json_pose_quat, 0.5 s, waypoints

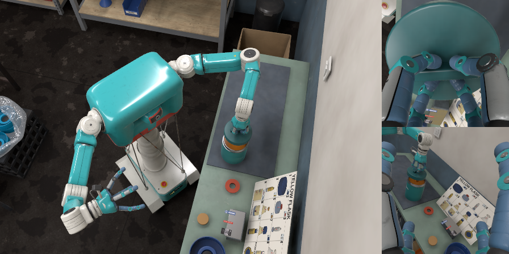R 485 -288 1337, 9 99 -10, 90 -12 -41, 126, tips 0 -73 123, 72 0 123, 0 72 123, -72 0 123. L 433 302 1006, -1 0 -100, -16 99 0, 21, tips 0 16 121, 15 0 123, 0 -18 122, -16 0 122. Base. Camera 930 -341 2495, -39 28 -88, 62 79 -2
{"right": {"position": [0.485, -0.288, 1.337], "rotation": [0.548, -0.641, -0.372, -0.388], "gripper": 0.126, "thumb": [0.000, -0.073, 0.123], "index": [0.072, 0.000, 0.123], "middle": [0.000, 0.072, 0.123], "ring": [-0.072, 0.000, 0.123]}, "left": {"position": [0.433, 0.302, 1.006], "rotation": [0.004, 0.081, -0.997, 0.000], "gripper": 0.021, "thumb": [0.000, 0.016, 0.121], "index": [0.015, 0.000, 0.123], "middle": [0.000, -0.018, 0.122], "ring": [-0.016, 0.000, 0.122]}, "base": [0.000, 0.000, 0.000]}

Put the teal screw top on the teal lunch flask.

{"right": {"position": [0.484, -0.287, 1.337]}, "left": {"position": [0.444, 0.281, 0.990], "rotation": [0.002, 0.086, -0.996, 0.004], "gripper": 0.006, "thumb": [0.000, -0.006, 0.107], "index": [-0.020, 0.000, 0.096], "middle": [0.000, 0.017, 0.096], "ring": [0.016, -0.001, 0.097]}}
